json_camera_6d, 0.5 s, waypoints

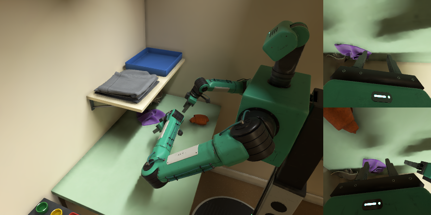R 153 7 1395, -43 69 58, -21 54 -81, 50. L -18 136 1317, -46 39 80, -70 39 -60, 60. Base. Camera 953, 2 -83 -56
{"right": {"position": [0.153, 0.007, 1.395], "rotation": [0.875, 0.476, 0.087, -0.214, 0.542, -0.812], "gripper": 0.050}, "left": {"position": [-0.018, 0.136, 1.317], "rotation": [0.547, 0.832, -0.091, -0.699, 0.394, -0.597], "gripper": 0.060}, "base": [0.000, 0.000, 0.000]}

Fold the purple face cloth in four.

{"right": {"position": [0.153, 0.007, 1.395], "rotation": [0.875, 0.476, 0.088, -0.214, 0.543, -0.812], "gripper": 0.050}, "left": {"position": [-0.106, 0.103, 1.471], "rotation": [0.572, 0.816, -0.081, -0.668, 0.406, -0.623], "gripper": 0.060}, "base": [0.000, 0.000, 0.000]}
